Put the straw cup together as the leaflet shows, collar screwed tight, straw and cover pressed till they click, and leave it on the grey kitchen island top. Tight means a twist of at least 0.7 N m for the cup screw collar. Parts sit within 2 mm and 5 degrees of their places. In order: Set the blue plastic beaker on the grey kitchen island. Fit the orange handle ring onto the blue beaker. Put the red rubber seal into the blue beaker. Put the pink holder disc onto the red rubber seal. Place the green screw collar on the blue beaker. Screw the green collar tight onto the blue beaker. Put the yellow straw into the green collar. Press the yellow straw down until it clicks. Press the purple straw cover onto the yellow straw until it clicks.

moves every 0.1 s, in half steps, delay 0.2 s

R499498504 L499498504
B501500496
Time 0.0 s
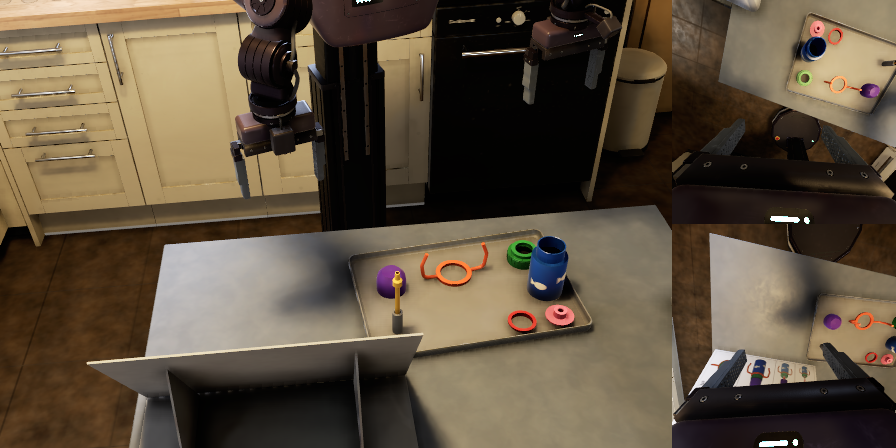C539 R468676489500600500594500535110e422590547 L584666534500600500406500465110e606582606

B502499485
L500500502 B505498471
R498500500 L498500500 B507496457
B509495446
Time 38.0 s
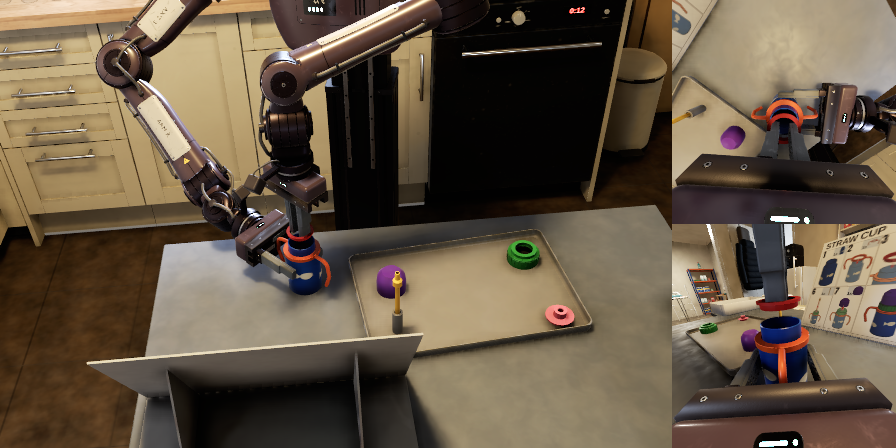C539 R473729500577509436436500423061e383670588 L471713502500600500429500571013e536617526

L503502501
L503500501
hold
hold
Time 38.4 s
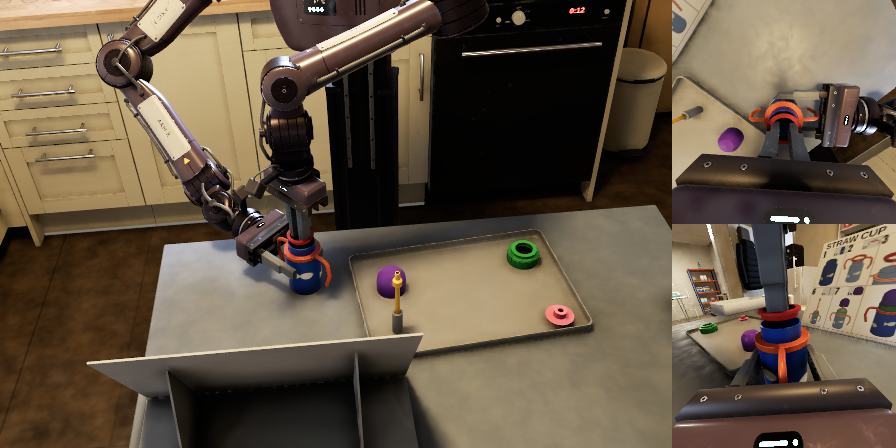C539 R473729500577509436436500423061e383670588 L471714502500600500429500571013e536618526

hold
hold
L505498502
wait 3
L503504501
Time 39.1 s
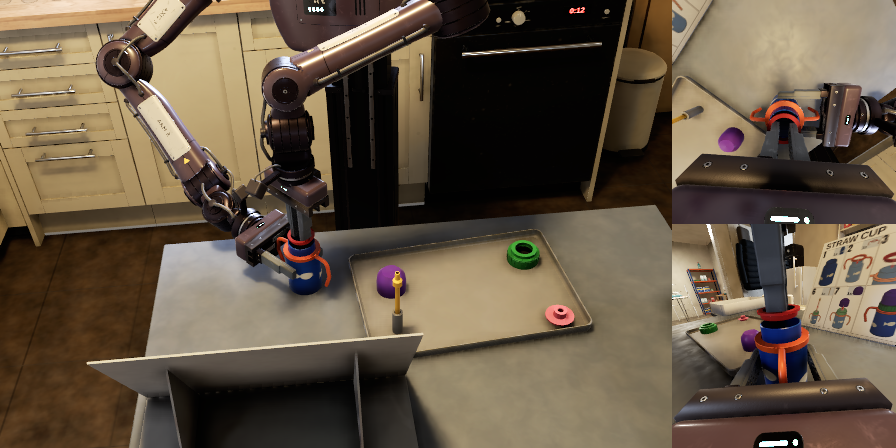C539 R473729500577509436436500423061e383670588 L471714502500600500429500571013e536618526

L502510504501502502500
L502510504501514502500
L503506501500530500500
L503502501500552500500e489484505
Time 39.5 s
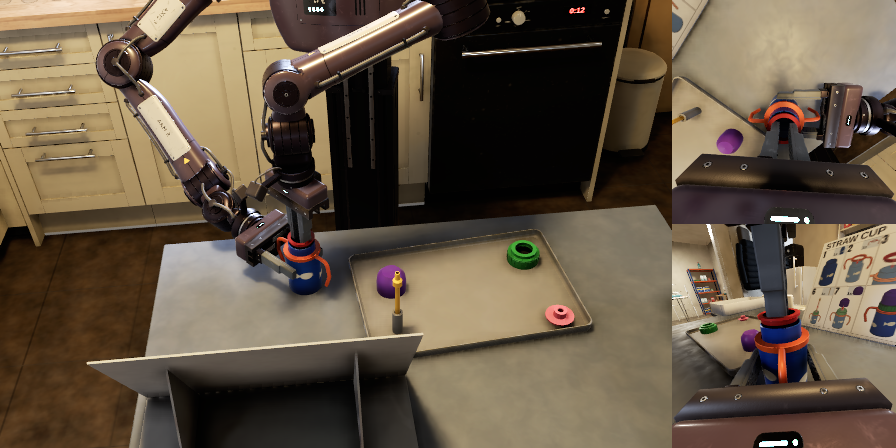C539 R473729500577509436436500423061e383670588 L471716502499600500433499574013e537619526

L504502500500572500500
L505502502499582498500
L503504503500584500500
L503504501500584500500e482480508
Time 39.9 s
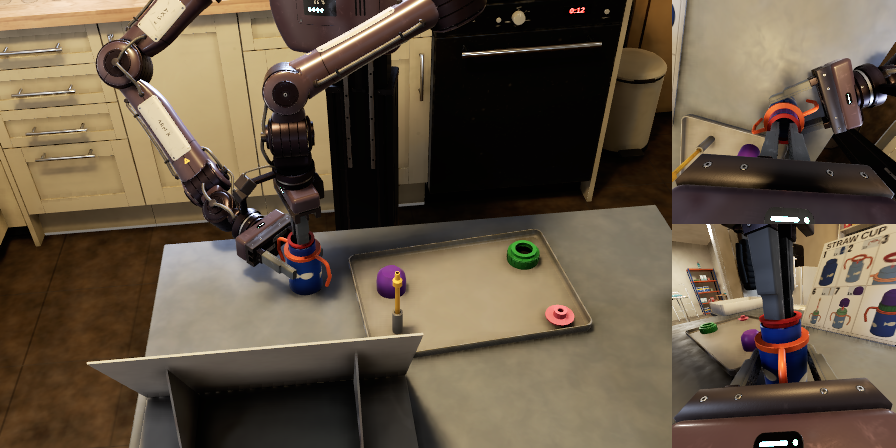C539 R473729500577509436436500423061e383671588 L471716502500600501476499597013e534615527

L503504503500576500500
L503500503500546500500
L503500503500516500500
hold
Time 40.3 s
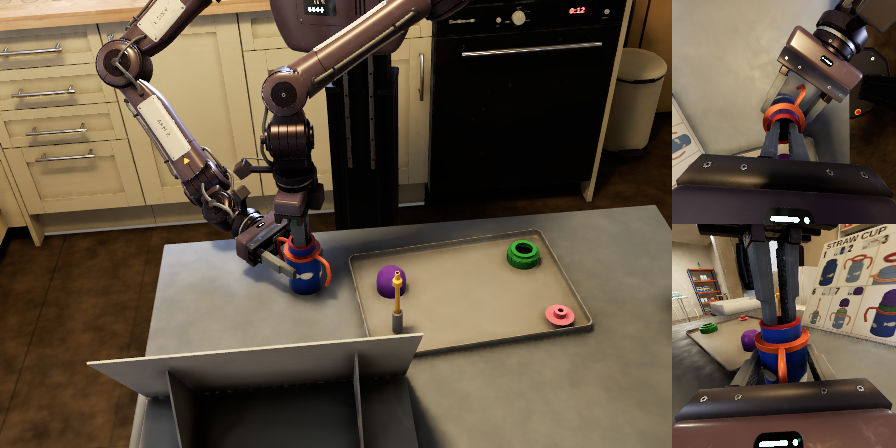C539 R473729501577509436436500423061e383671588 L471717502501600501528499596013e532611528

L503498501
L503498501498500501494
hold
hold
hold
